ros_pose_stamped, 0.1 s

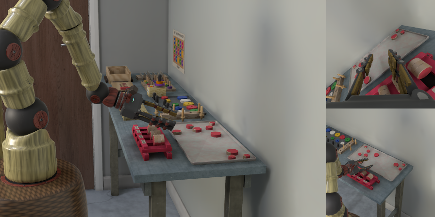R 547 29 107, 84 -42 -35, -54 -66 -51, 47. Base. Camera -275 -1408 600, 47 84 -27, 88 -48 1
pose: {position: {x: 0.5472, y: 0.0290, z: 0.1069}, orientation: {x: -0.714, y: 0.408, z: -0.568, w: 0.034}}
gripper: {position: 0.0465}
base: {forward: 0.0000, left: 0.0000, turn_left: 0.000}

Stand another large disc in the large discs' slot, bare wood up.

pose: {position: {x: 0.5738, y: -0.0025, z: 0.1033}, orientation: {x: -0.633, y: 0.603, z: -0.475, w: 0.103}}
gripper: {position: 0.0472}
base: {forward: -0.0001, left: 0.0000, turn_left: 0.000}
